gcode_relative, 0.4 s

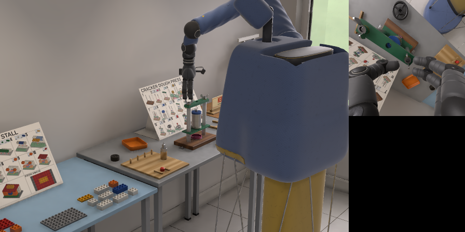R 642 -128 1001, -1 0 -100, -66 75 1, 29, tips 0 -29 159, 15 23 160, -15 23 160. Base. Camera -1339 1729 1815, 71 -63 -32, -66 -75 0

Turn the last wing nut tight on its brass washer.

G91 G1 X0.0 Y-0.3 Z-2.9 A0.0 B0.0 C0.0 S22.3
M100 (thumb) 0.0 1.0 -0.9
M100 (index) 0.0 -2.1 -0.6
M100 (middle) 0.0 -2.1 -0.6
